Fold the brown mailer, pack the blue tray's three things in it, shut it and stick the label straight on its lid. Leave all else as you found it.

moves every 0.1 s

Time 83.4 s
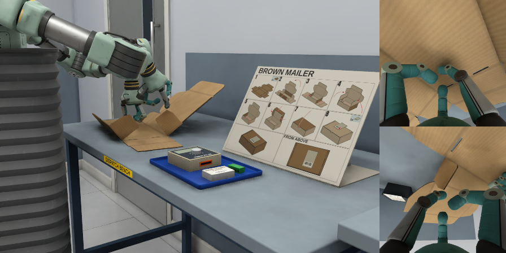C512 R478554602535584542450479584010t500500646i517510609m483510608e458509508 L444581640503600501404503472011t500496643i516491608m484490608e380522673

R472479446490505525500 L493513498
R467489442489506529500t500500501 L494509499
R467492443488507529500 L494507499
R475495458491505522500 L493507498
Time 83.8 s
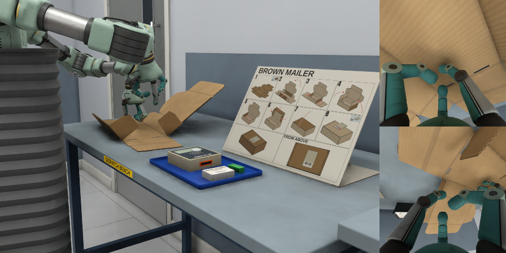C512 R469549585513594531462476589010t500500647i517510609m483510608e462499496 L445581641502600501404502472009t500499646i516491608m484490608e381521673

R484496476
Lt500537510
Lt500534509
Lt500531508
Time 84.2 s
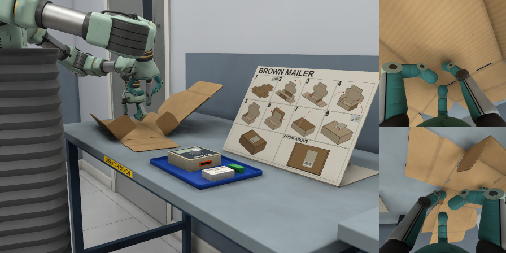C512 R465548578503596527467476591010t500500647i517510609m483510608e462497493 L445580640502600500404502472012t500506649i516491608m484490608e381520673

Lt500530508
Lt500529508
Lt500527508
Lt500526508
R498499501 Lt500525508
Lt500524507
Lt500523507
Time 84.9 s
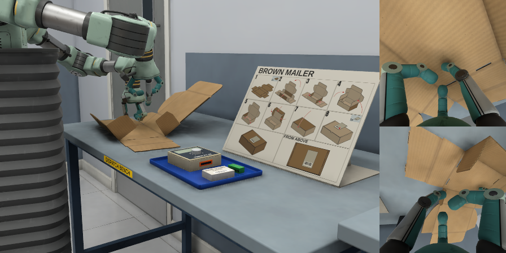C512 R465548578502596526467476591010t500500647i517510609m483510608e462497493 L444580640501600500404501472012t500505649i516491608m484490608e381520673

Lt500522507
hold
Lt500520507
Lt500519507
L495509500t500518507
L497506500t500516507
L499502500t500516507
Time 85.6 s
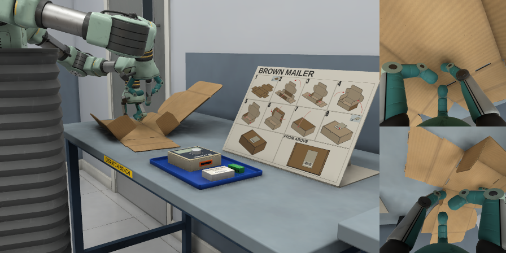C512 R465548578502596526467476591010t500500647i517510609m483510608e462497493 L444580640501600500404501472011t500504648i516491608m484490608e381520673

L501500500t500514506
L501495500t500513505
L501490499t500511504
R494499510498506501500 L498477499500503499500t500510504
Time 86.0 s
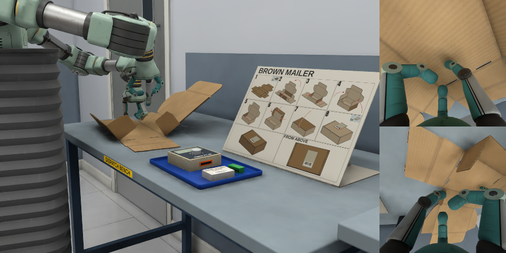C512 R465549579502596526467476591010t500500647i517510609m483510608e462497493 L445578640500600500404500473019t500515653i516491608m484490608e383519673

R486499529496515503500 L495460499501508497500t500499500
R477500547493525505500 L490447501501516495500t500488496
R473500559491530505500 L485444502501524493500t500485494
R471501563490533505500 L481450506500530492500t500488495e481480521
